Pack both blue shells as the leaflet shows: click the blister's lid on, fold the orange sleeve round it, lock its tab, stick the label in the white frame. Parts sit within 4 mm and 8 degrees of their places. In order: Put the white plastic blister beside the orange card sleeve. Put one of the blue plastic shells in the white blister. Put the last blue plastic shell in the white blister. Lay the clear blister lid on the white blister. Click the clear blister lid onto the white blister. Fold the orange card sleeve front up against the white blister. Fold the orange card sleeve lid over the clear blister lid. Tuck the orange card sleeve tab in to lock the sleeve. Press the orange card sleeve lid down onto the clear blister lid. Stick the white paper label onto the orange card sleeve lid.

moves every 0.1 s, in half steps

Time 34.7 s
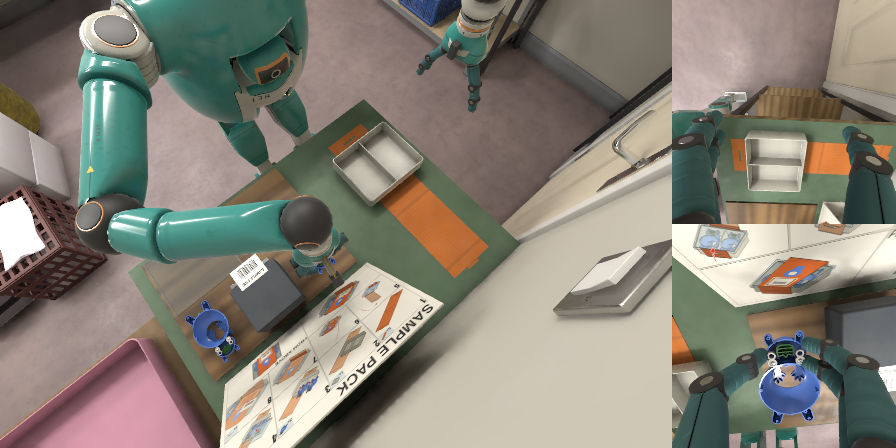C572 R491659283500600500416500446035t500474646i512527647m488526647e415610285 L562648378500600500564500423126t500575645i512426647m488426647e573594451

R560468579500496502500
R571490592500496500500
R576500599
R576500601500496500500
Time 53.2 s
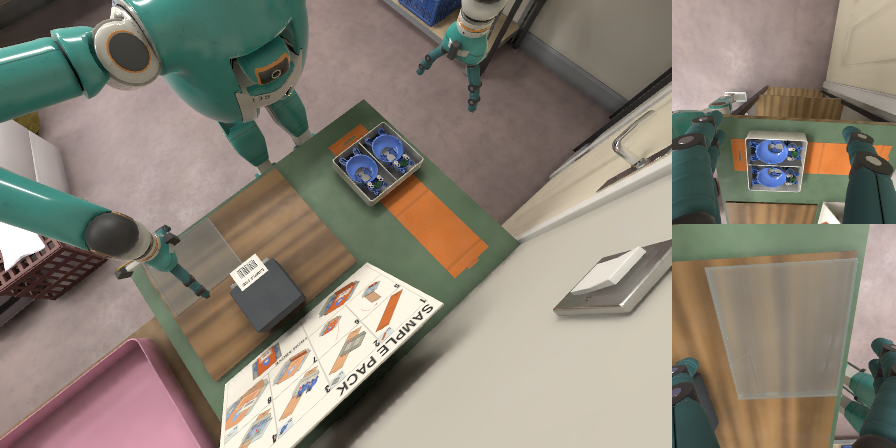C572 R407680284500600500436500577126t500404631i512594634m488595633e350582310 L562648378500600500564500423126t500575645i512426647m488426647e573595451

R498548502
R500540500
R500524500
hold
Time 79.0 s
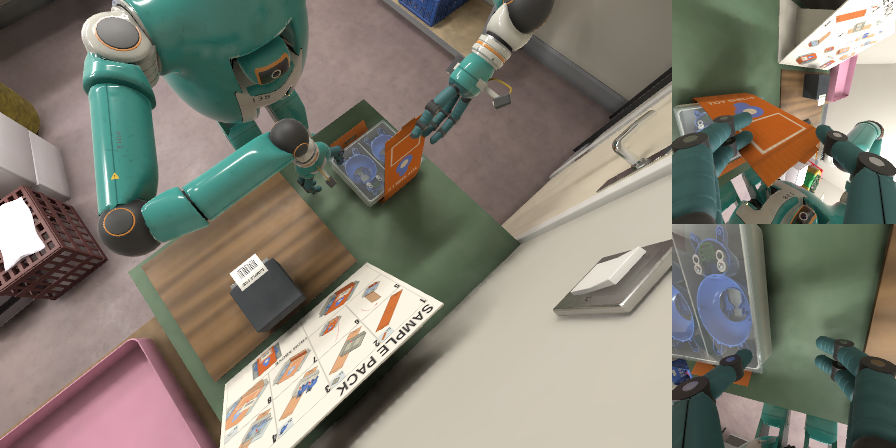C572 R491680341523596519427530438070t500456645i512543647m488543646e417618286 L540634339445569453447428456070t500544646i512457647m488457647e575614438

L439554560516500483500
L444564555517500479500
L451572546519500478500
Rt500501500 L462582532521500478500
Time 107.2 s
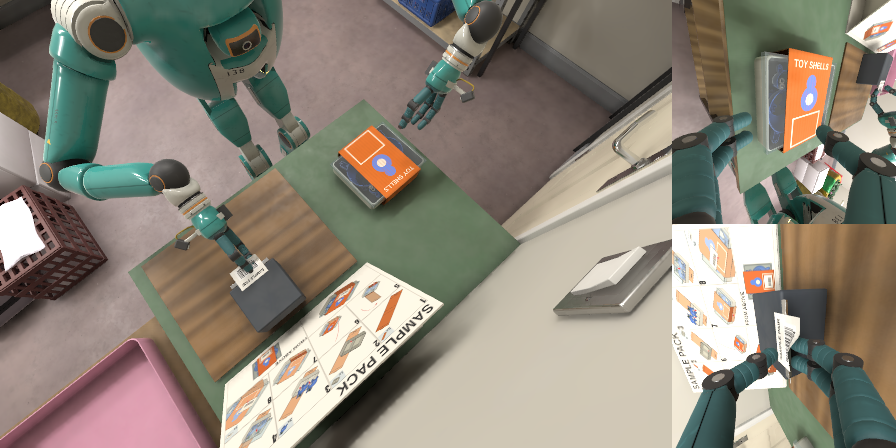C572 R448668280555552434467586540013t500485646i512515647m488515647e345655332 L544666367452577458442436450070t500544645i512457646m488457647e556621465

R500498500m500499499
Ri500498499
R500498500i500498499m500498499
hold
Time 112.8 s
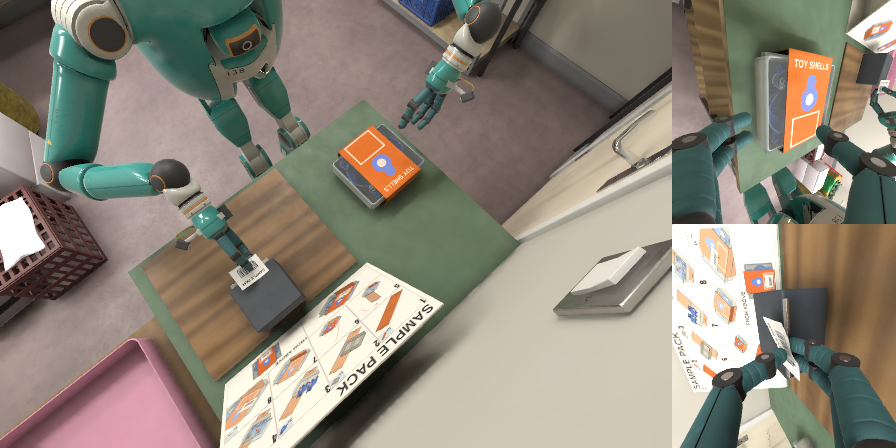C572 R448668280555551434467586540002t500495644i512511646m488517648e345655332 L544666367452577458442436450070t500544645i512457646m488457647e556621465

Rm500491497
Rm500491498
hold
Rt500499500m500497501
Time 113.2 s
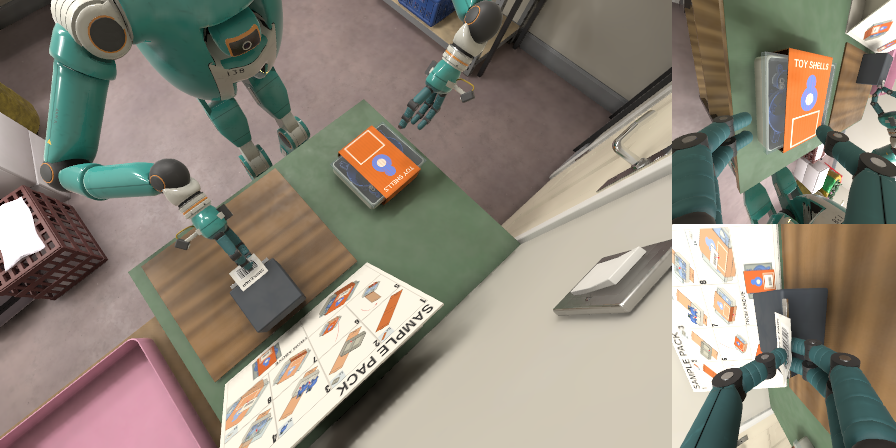C572 R448668280555551434467586540000t500495644i512511646m488508645e345655332 L544666367452577458442436450070t500544645i512457646m488457647e556621465

Rm500500502
Rm500504502
Rm500507501
Rt500501500
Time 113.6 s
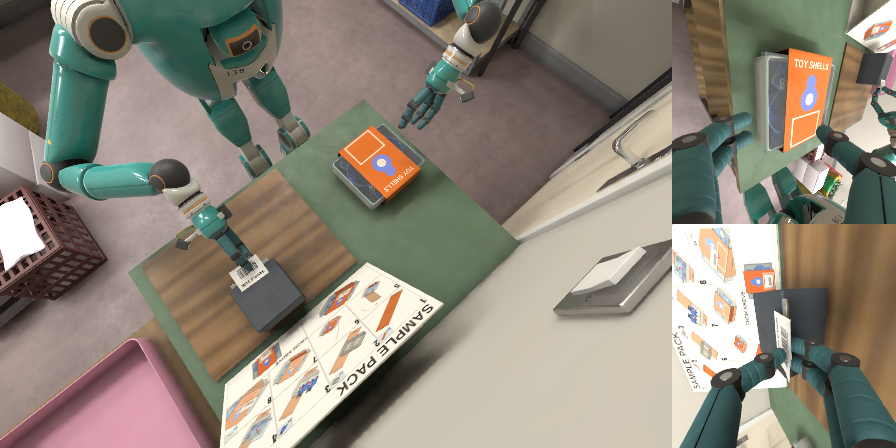C572 R448668280555552434467586540000t500494644i512511646m488511647e345655332 L544666367452577458442436450070t500544645i512457646m488457647e556621465

Rm500505499
Rm500503499
Rm500500499
Rm500497499
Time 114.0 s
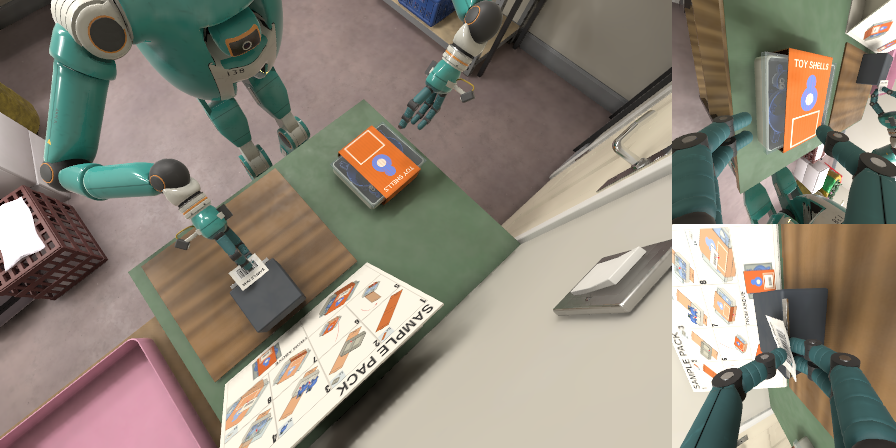C572 R448668280555552434467586540001t500495644i512511646m488515646e345655332 L544666367452577458442436450070t500544645i512457646m488457647e556621465

Rm500493499
Rm500494500
Rm500495501
hold
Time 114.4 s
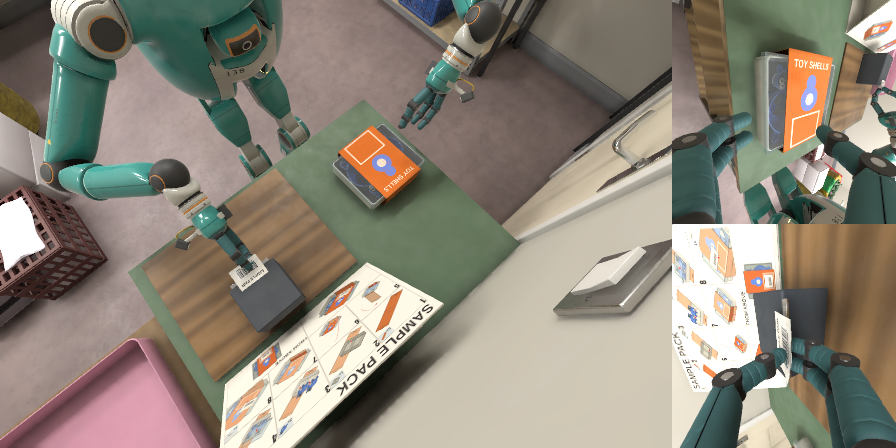C572 R448668280555551434467586540000t500495644i512511646m488509646e345655332 L544666367452577458442436450070t500544645i512457646m488457647e556621465

Rm500499501
Rm500502500
R498490502509500506500t500500499m500505499
R494468509526500520500
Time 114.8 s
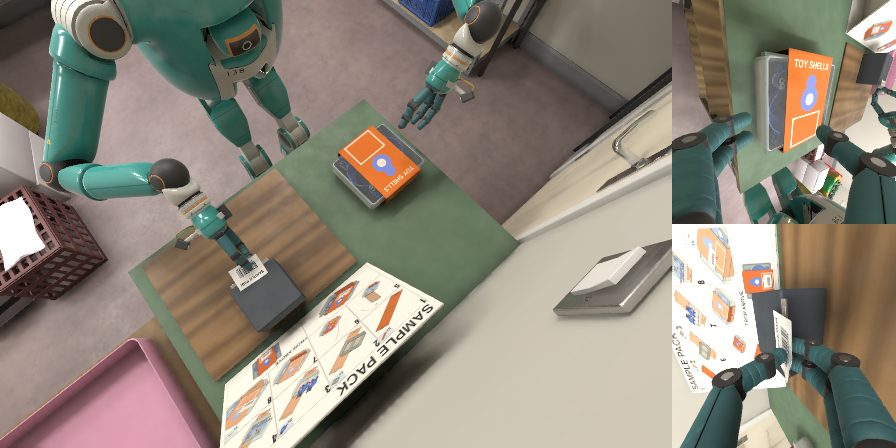C572 R448667280554554436466584542000t500495644i512511646m488510647e345654331 L544666367452577458442436450070t500544645i512457646m488457647e556621465

R494452517538500531500m500505499
R498468516529498525500
Rm500502500
R498500502m500499501
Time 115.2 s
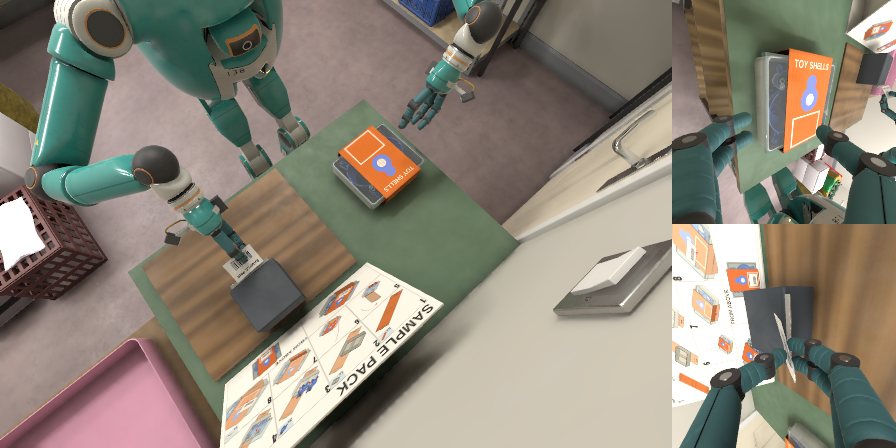C572 R447661283544573448453568556001t500495643i512511646m488514646e351644321 L544666367452577458442436450070t500544645i512457646m488457647e556621465

R498498500t500500501m500495501
hold
Rm500495500
Rm500496500
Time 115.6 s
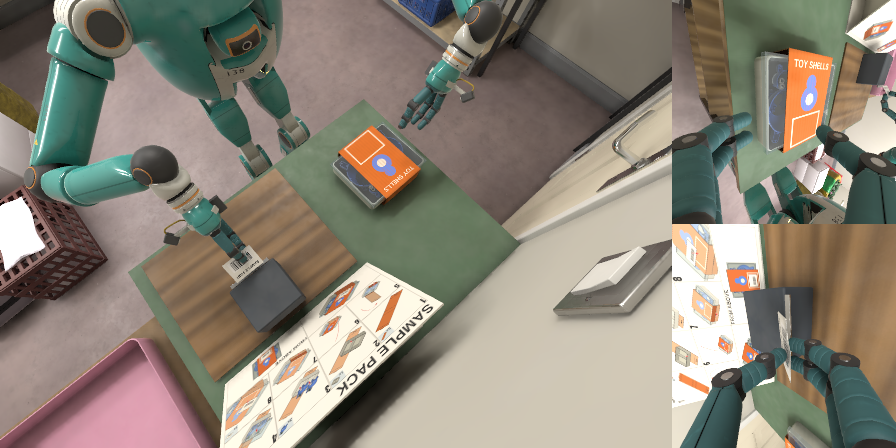C572 R447661283544573448453568556000t500494644i512511646m488511647e351644321 L544666367452577458442436450070t500544645i512457646m488457647e556621465

R501494504507500506500
R506482512519500517500m500500499
R524478530522500519500m500504499 L502500500
R553486555515500514500m500505499
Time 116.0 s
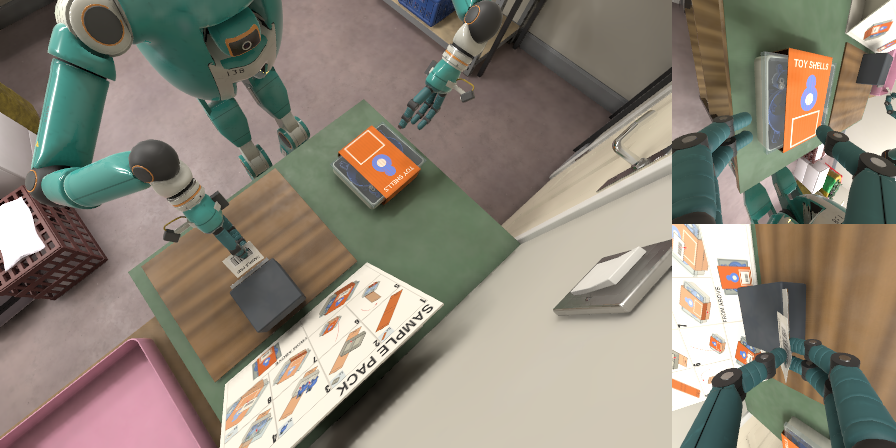C572 R449658287537582456447558562000t500494644i512511646m488509646e359640316 L544666367452577458442436450070t500544645i512457646m488457647e556621465

R577496575510500508500m500505499
R592500584509498506500m500505500e605480470
R595502587509498506500m500503501e607458471
R595502587508500508500m500500501e612450478
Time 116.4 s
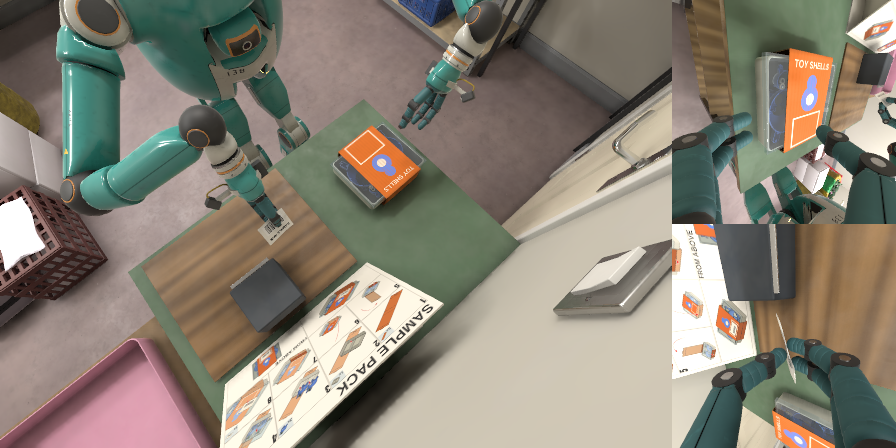C572 R467658304532586462444550566001t500494644i512511646m488515646e381637310 L544666367452577458442436450070t500544645i512457646m488457647e556621465

R595504587508500508500m500495501e614440485
R595506587509500506500m500495501e617452500
R595508587509498506500m500495501e618466514
R597508588509498506500m500495499e619466527 L500498500
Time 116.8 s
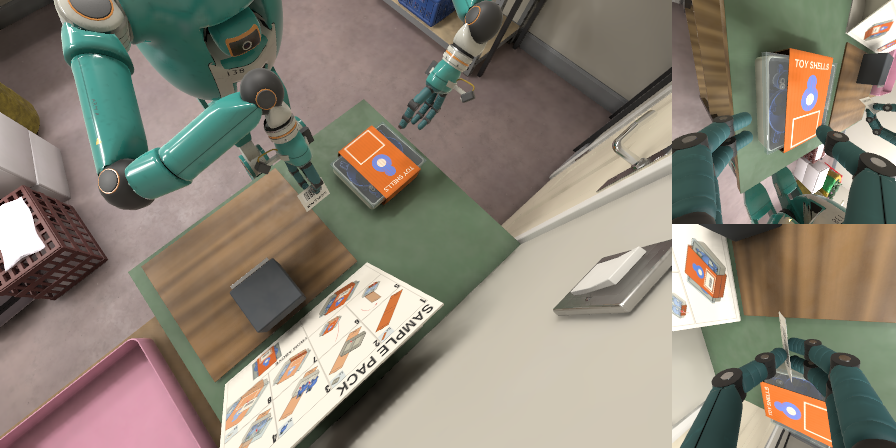C572 R487660324527590467441543569000t500494644i512511646m488511648e407626310 L544666367452577458442436450070t500544645i512457646m488457647e556621465

R597510588509498506500e615468536
R595510587509498506500m500499498e610482549
R591510586509500506500m500504499
R590510584509500504500t500500499
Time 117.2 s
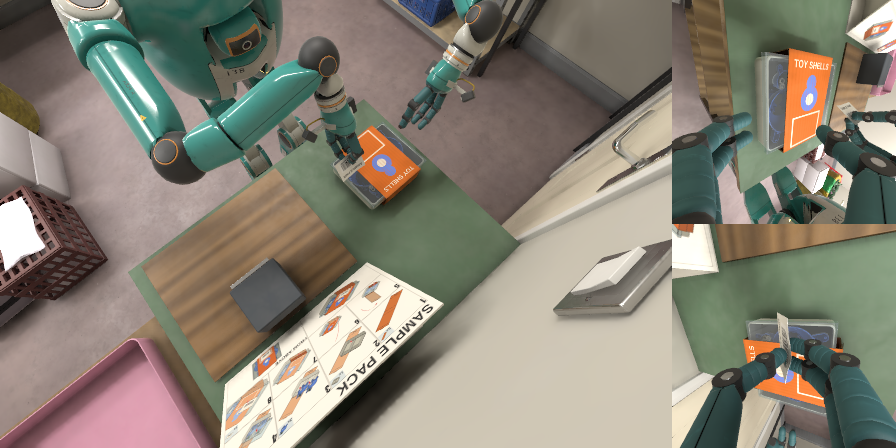C572 R508662343522594473439535571000t500494644i512511646m488509646e432622321 L544666367452577458442436450070t500544645i512457646m488457647e556621465

R576510571507498504500m500505500
R554506549503498503500m500505500
R532504530m500504501
R513500513502500498500m500501502
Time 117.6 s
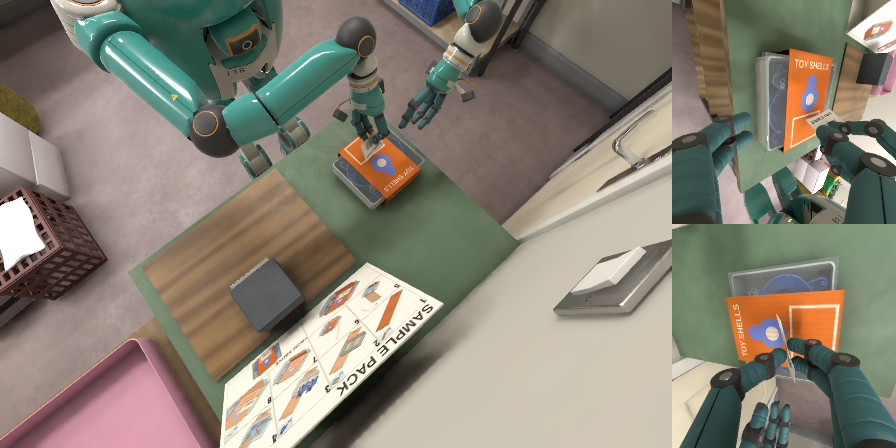C572 R520664355520595476438531572001t500495643i512511646m488515646e445621333 L544666367452577458442436450070t500544645i512457646m488457647e556621465

Rm500496501
Rt500500501m500495501
Rm500494500
Rm500494498
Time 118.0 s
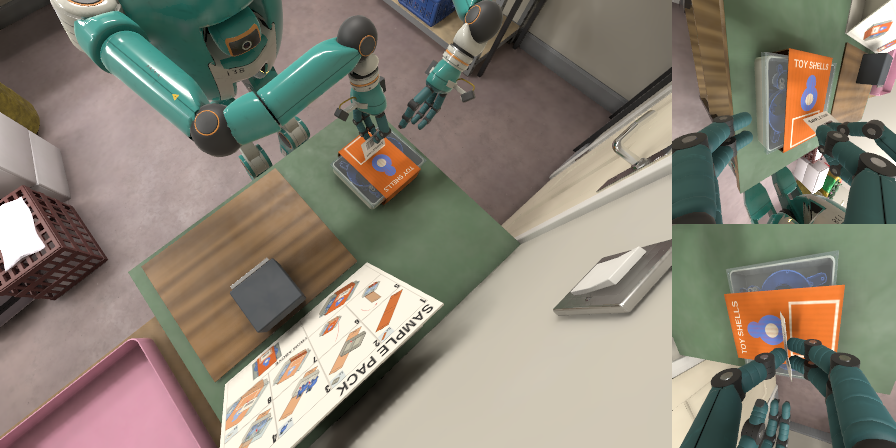C572 R521664355520595477438531572000t500494644i512511646m488511648e445621333 L544666367452577458442436450070t500544645i512457646m488457647e556621465

Rm500495497
Rm500499498
Rt500500499m500503499
R500508498m500506500
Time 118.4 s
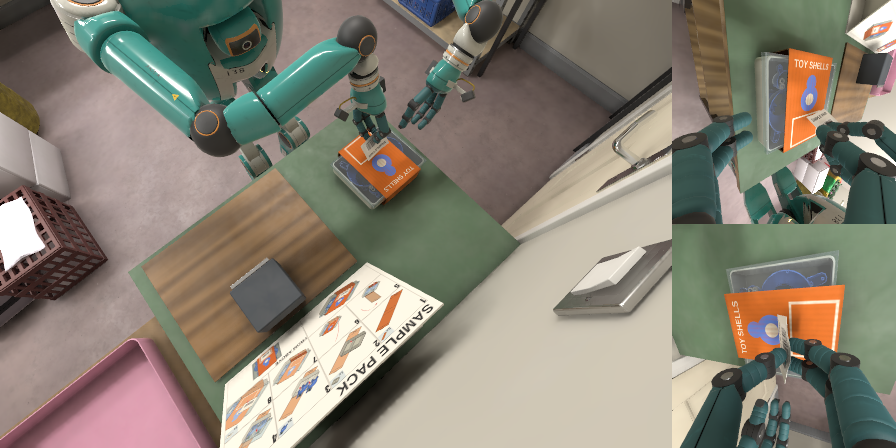C572 R521664355520595477438531572000t500494644i512511646m488509646e445621333 L544666367452577458442436450070t500544645i512457646m488457647e556621465

R501518494500498500500t500501499m500507501
R499524496m500507502
R493522503t500500501m500504502
R495514505m500499501
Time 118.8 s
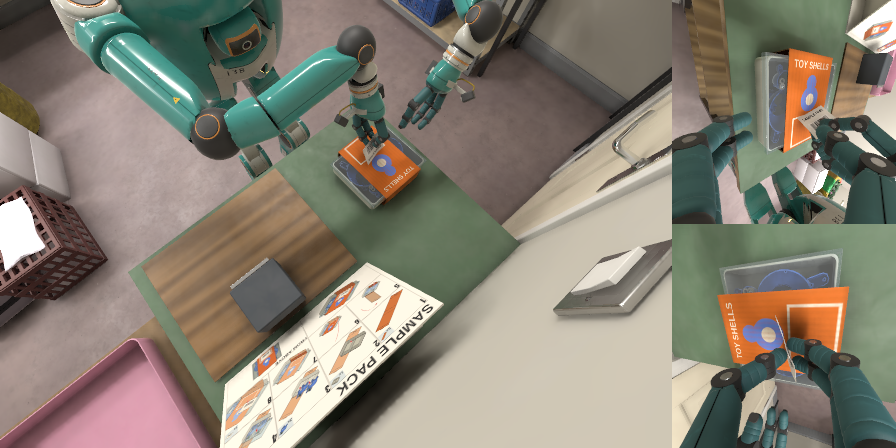C572 R521667354521595477437531571001t500495643i512511646m488515647e444623332 L544666367452577458442436450070t500544645i512457646m488457647e556621465

Rm500495500
Rm500495500
Rm500494500
Rm500494499
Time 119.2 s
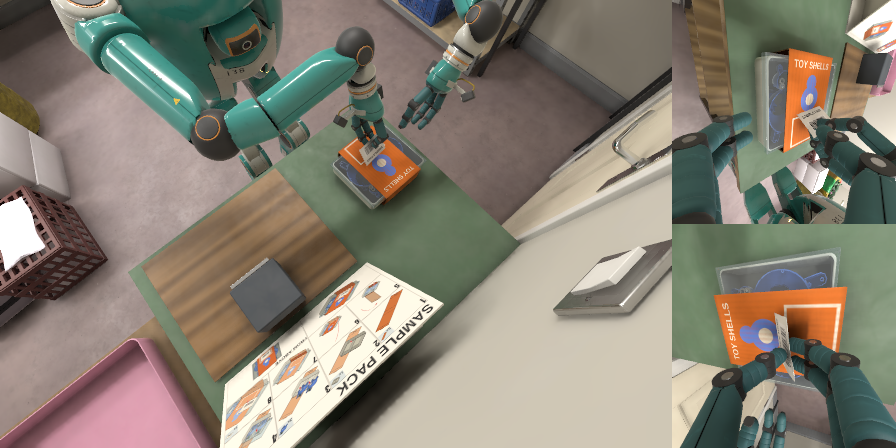C572 R520669355521595477437531571000t500494644i512511646m488512647e444624332 L544666367452577458442436450070t500544645i512457646m488457647e556621465

R495504505m500495498
R486512515m500498498
R484516517505500505500t500500499m500502499
R489514512514500511500m500505499
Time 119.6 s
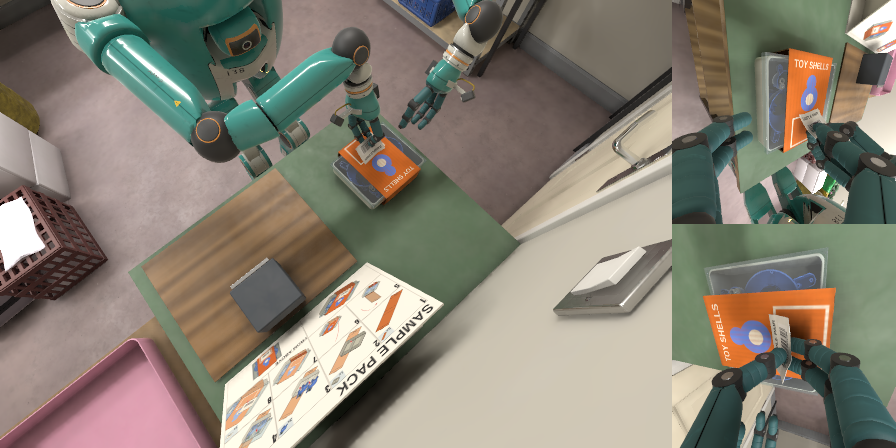C572 R518671357519596478437529572000t500494644i512511646m488508646e443625332 L544666367452577458442436450070t500544645i512457646m488457647e556621465

R496510507521500517500t500500498m500506500
R499508504526498522500t500500499m500507501
R500504500526498522500t500500501m500506502
R500504500524500522500t500500501m500502502
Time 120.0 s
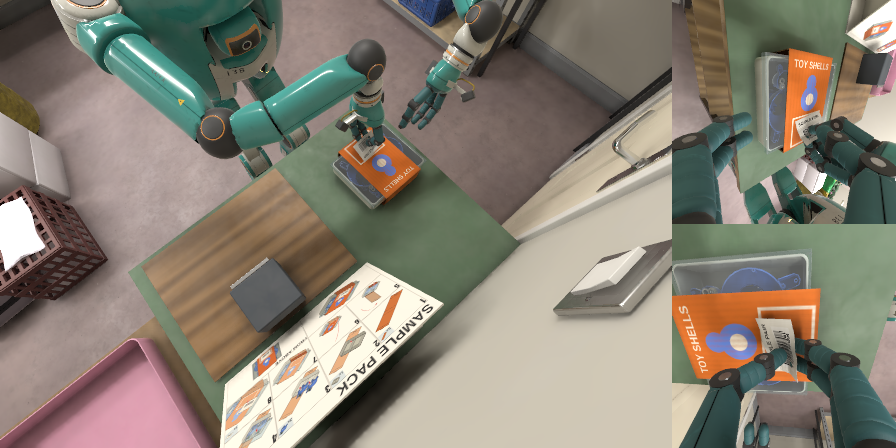C572 R517673359504600495434506575001t500494643i512511646m488515646e446625335 L544666367452577458442436450070t500544645i512457646m488457647e556621465

R500502500517500514500m500496501
Rm500495501
Rm500494500
Rm500493499
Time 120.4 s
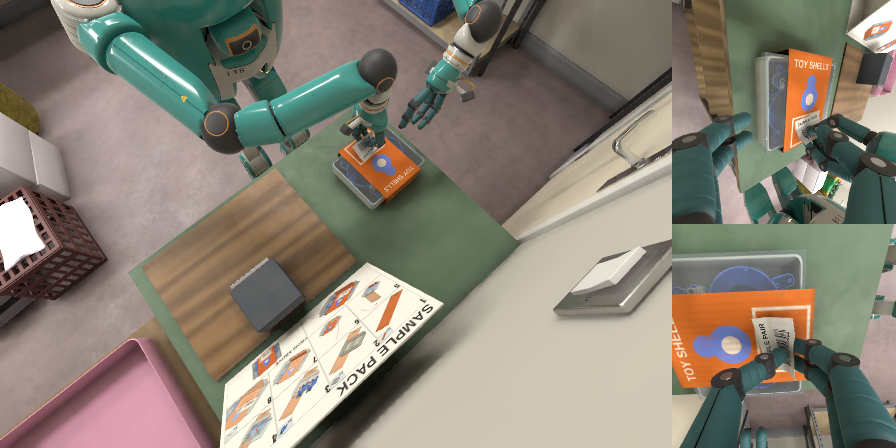C572 R517673359498600503433496575000t500494644i512511646m488512648e447625336 L544666367452577458442436450070t500544645i512457646m488457647e556621465

Rm500494497
Rm500497498
R500500500498500500500m500503499
R500496500490500492500m500505499
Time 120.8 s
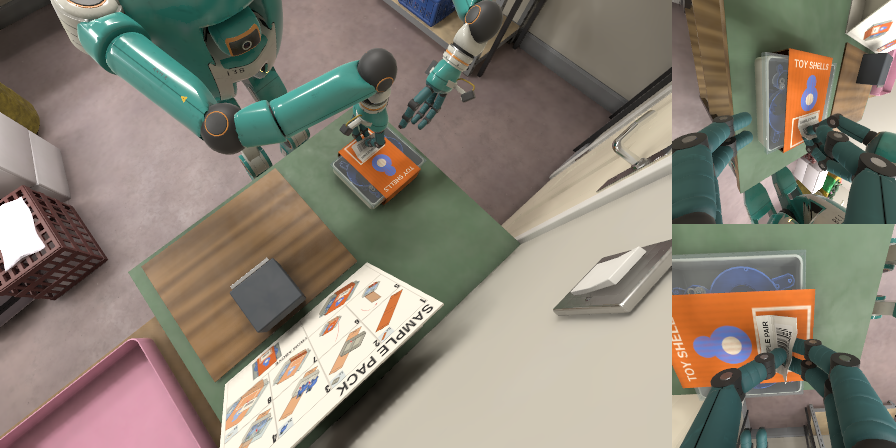C572 R517673359498600502434497575000t500494644i512511646m488508646e447625336 L544666367452577458442436450070t500544645i512457646m488457647e556621465

R500492500479500483500t500501500m500505499
R500492498474502478500m500506500
R502492498474500478500m500506502
R502492498481500483500t500499500m500501502
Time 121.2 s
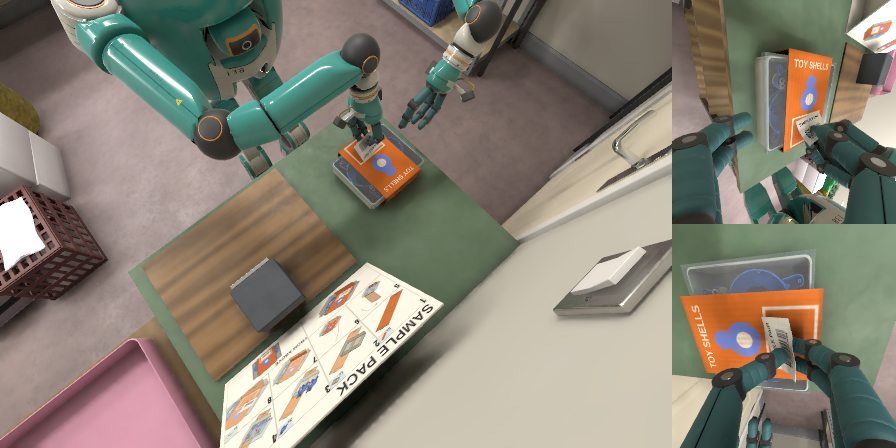C572 R517671358513598485435520573001t500495644i512511646m488515646e444625333 L544666367452577458442436450070t500544645i512457646m488457647e556621465

Rt500499500m500495501
Rm500495501
Rm500495500
R500500500500500500500m500495500
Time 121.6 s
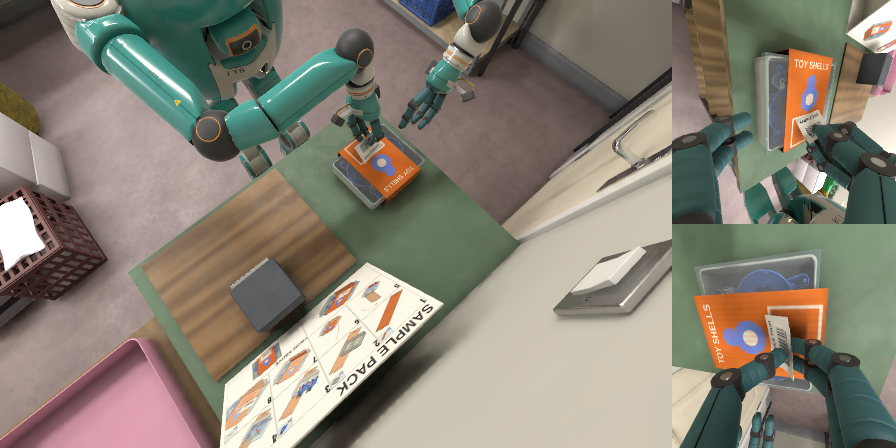C572 R517671358516597482436524573000t500494644i512511646m488511647e444625332 L544666367452577458442436450070t500544645i512457646m488457647e556621465

R500496498497500497500m500496499
R503490497492500492500m500498498
R505484495492500492500m500503499
R505480495495500497500t500501500m500505499
